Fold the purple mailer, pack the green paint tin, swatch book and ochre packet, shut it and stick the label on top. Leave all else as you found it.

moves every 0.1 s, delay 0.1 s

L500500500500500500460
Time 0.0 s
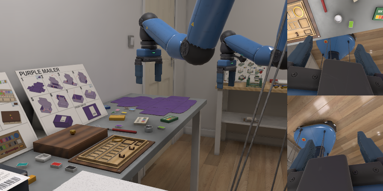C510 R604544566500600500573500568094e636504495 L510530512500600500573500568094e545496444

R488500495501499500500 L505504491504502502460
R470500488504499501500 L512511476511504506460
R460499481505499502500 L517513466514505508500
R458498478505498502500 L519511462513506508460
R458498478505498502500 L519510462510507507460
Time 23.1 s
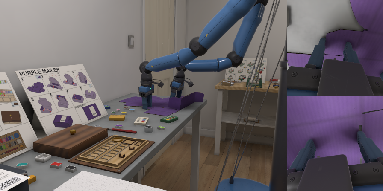C510 R553582659484598509548500588094e641514652 L509582621504600506549493587042e573496581

L503483509
L506481514
L509480519
L513482526
L516487531
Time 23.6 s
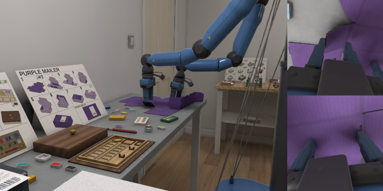C510 R553582659484598509548500588094e641514652 L512570626503600506549494587043e577499583

L517495534
L517505534
L515516531
L512526526
L508532518
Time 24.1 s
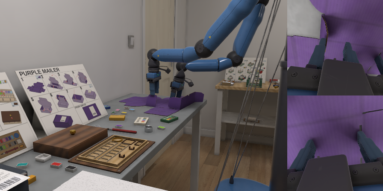C510 R553582659483598509548500588094e641514652 L522567643503600506549493587041e580497590

L505529514
L502521510
R501515501500500500500 L501516506
L500510503
L498503501
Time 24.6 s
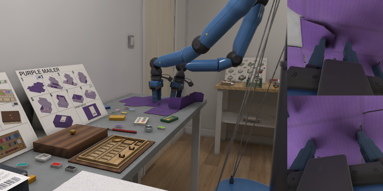C510 R553582659484598509548500588094e641514652 L525580648504600507549492587041e577492595

L492490498
L486477493500500500500
L481476486
L476482479500500501487
L471496475499500508500
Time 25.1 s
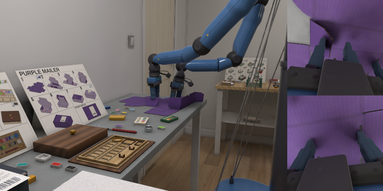C510 R553582659484598509548500588094e641514652 L519571643503600507549492587041e577495590

L471509474499500513460
L481509484500500510500
L492504496500500505500
hold
hold
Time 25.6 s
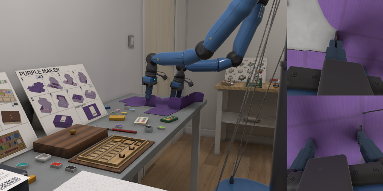C510 R553582659484598509548500588094e641514652 L510571634489599507550500587002e580500585

hold
R501516501500501500500 L498502500500499501500
R501517501500502500500 L500500499501499502505
L503497497501500502500
L507495495501500502500
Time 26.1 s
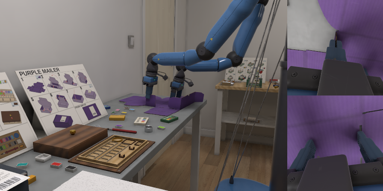C510 R553582659484598509548500588094e641514652 L511571634486599509550500587002e584503582

R501517501501503502500 L512493492501500502500
R501517502502503504500 L516491491501500503500
R501517502503503505500 L518494489501500503505
R501516502503503506500 L519496489501500503500
R501516501504503506500 L520500488501500503500
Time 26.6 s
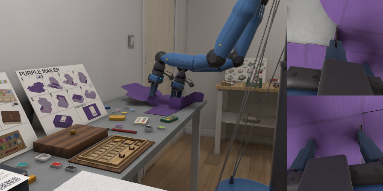C510 R553582659479597511548500588094e645515651 L518567630476596514549499587003e597512573

R501516501504502506500 L521503488502500504500
R501516501503502506500 L521507488502500504500
R501516502503502505500 L521510488501501503500
R501516502503502505500 L519514489501501502500
R501516501503502505500 L517516490501500501500
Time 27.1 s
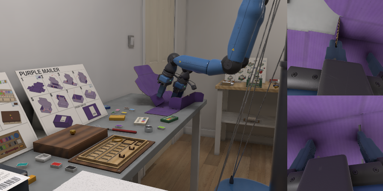C510 R553582659467593518548500588094e651517651 L528568624465592520549500587003e613517562

L514517492500500500500
R501517501500502500500 L510517494499500499500
L507515496
L504513497499501498500
L503511498
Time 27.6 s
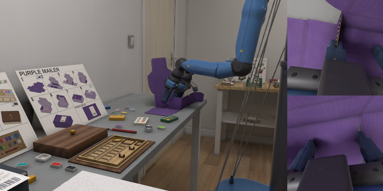C510 R553582659463590520548500588094e653517650 L534572621461590522549500587003e619518558

hold
hold
hold
L501512499498500498490
R501516502499502498460 L502516499
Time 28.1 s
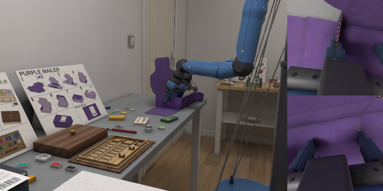C510 R553582659463590520548500588094e653517650 L535574620462590522550500587003e619518558

R501509502499502498460 L501515499
R502499502499502498460 L500514499499500497500
R508482502498502499500
R513466502497500500500
R523465502495499499500
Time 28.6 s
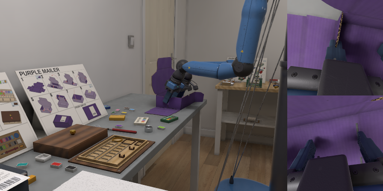C510 R556576659464591519549501587094e658518651 L535574620462590522550500587002e619518557

R530469503494499499500
R533473503494500499500
R536477502495500499500
R539486498497500500460
R542496493499500501460
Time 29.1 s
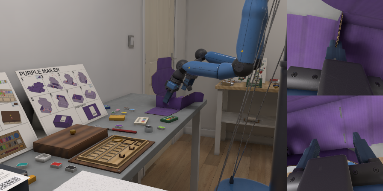C510 R575560660464593509549510587060e677518651 L535574620462590522549500587002e619518557

R543501491500500501460
R541506491501500501462
R531519494
R519533498
R508541502
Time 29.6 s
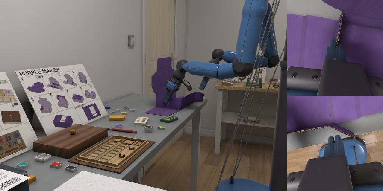C510 R596565656462592510548511587000e699514651 L535574620462590522549500587002e619518558

R500542505
R496529515495499498500
R494513526490499497500
R487504530490499497500
R480502528492498496500
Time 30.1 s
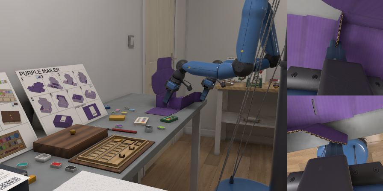C510 R596580664465594501548517586000e691516645 L535574620462590522549500587002e619518558

R473502521492498495500
R469503513492498494500
R466503503494498492500
R464503494495498491500
R468502486496498490500
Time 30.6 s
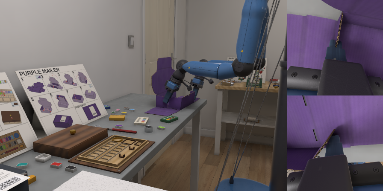C510 R581581671476596486547524585000e666518652 L535574620462590522549500587002e619518557

R475502480498498488500
R482501477499498488500
R488501476499498489500
R495501476499498490500
R500501478499499491500
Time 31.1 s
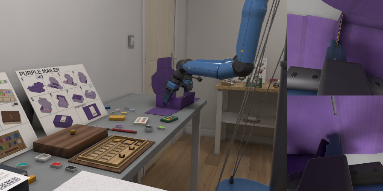C510 R571581659497598483548516586000e649516654 L535574620462590522549500587002e619518557

R503501483499499494500
R504501488
R503501492499500499500
R500501496499500500500
R489499508501501506500
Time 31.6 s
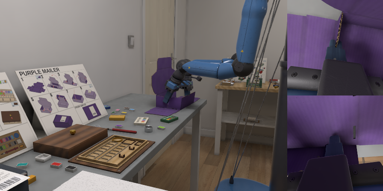C510 R573581651505598482548514587000e649516653 L535574620462590522549500587002e619518557

R477498520502503513500
R472497526502503515500
R473496528502503515500
R482496533498503515500
R494497537494502513500
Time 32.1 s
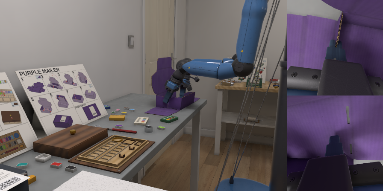C510 R562579663480597484547524585000e652517656 L535574620462590522549500587002e619518557

R505497540490501510500
R513498541488500508500
R516498541487499507500
R514498537488499506500
R508499522493500503500
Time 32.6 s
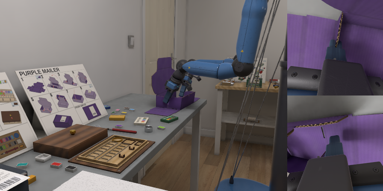C510 R567577685463586465541549577000e654516662 L535574620462590522549500587002e619518557

R501501507
hold
R498501500
hold
hold
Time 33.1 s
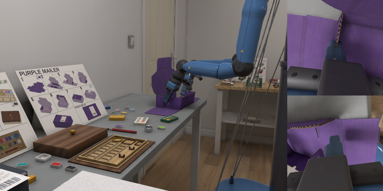C510 R569577689462584462541553575000e654516663 L535574620462590522550500587002e619518557

R497502501
hold
R497502500
hold
hold
hold
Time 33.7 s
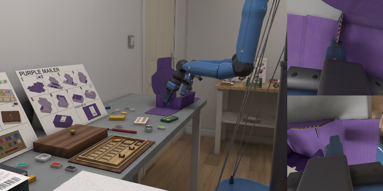C510 R569577689462584462541553575000e653516663 L535574620462590522549500587002e619518557

R492500519496501503500
R484499536494502506500
R470500533497502505500
R459502517500502502500
R461503490500501500500
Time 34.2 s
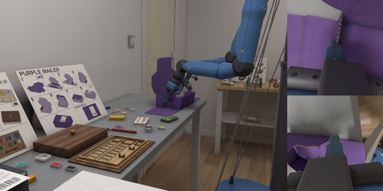C510 R557577701455579458539559571000e641511675 L535574620462590522549500587002e619518557

R473504470500499498500
R498504474500499498500
R520502486499499498500
R527502486500499497500
R524502480503499497500
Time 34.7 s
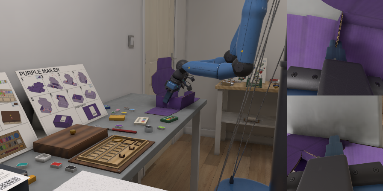C510 R558578689459581458540558571000e645514668 L535574620462590522550500587002e619518557

R517502472506499496500
R509502466509500496500
R499501466512502497500
R491501470513503498500
R485502476514503499500
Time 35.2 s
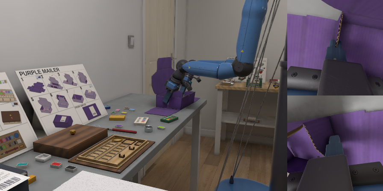C510 R562578672463589475544541580000e657518656 L535574620462590522550500587002e619518558

R483502481513503501500
R481501485512503503500
R481501489510502504500
R483501493506501504500
R485501497503501503500
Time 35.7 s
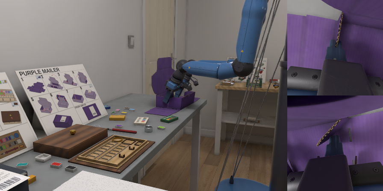C510 R554578664457590496547526584000e657518653 L535574620462590522549500587002e619518558

R489501499501501502500
R495498499499500500500
R511486491494498497500
R525473484489497495500
R526464493487496495500
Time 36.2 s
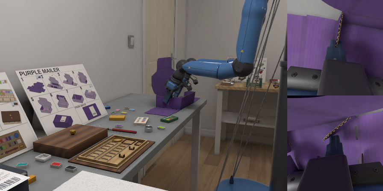C510 R557571660459591489546531583000e659518653 L535574620462590522550500587002e619518557

R521461508487496497500
R520471524487497499500
R522485536487497500500
R523495542488497500500
R521500541490498500500
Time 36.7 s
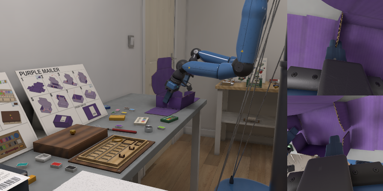C510 R570558674462586466542549576000e661518655 L535574620462590522549500587002e619518557

R512501526494499500500
R503501509
hold
hold
R508505518496498499500 L499510500498500497500
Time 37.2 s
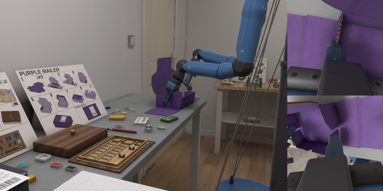C510 R574558680462584461541553574000e660518657 L535574620462590522550500587002e619518558

R518508537492496499500 L498506501497500496500
R522509544491496499500 L497502502497500494500
R522510542491496499500 L497500502497500494500
R520514538491497499500 L498500500501500495500
R518521532493497499500 L498501499505500496500
